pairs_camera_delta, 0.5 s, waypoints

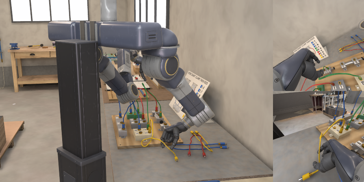R 154 272 1481, -29 90 -33, -80 -4 60, 18, tips 15 24 124, 16 71 125, 6 43 74, -10 41 66, -22 39 59. L 68 -74 1726, 14 95 29, -93 22 -28, 14, tips 15 -27 124, 15 -68 126, 7 -44 74, -10 -41 65, -21 -39 59. Base. Camera 1524, -1 -97 -25

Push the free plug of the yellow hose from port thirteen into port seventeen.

R: position x=+8 y=-95 z=-8 grip=-1 thumb thumb_x=+0 thumb_y=+0 thumb_z=+0 index index_x=+0 index_y=+0 index_z=+0 middle middle_x=+0 middle_y=+0 middle_z=+0 ring ring_x=+0 ring_y=+0 ring_z=+0 little little_x=+0 little_y=+0 little_z=+0 | L: position x=+0 y=+0 z=-1 grip=+1 thumb thumb_x=+0 thumb_y=+0 thumb_z=+0 index index_x=+0 index_y=+0 index_z=+0 ring ring_x=+0 ring_y=+0 ring_z=+0 little little_x=+0 little_y=+0 little_z=+0 | base forward=+0 left=+0 turn_left=+0.0
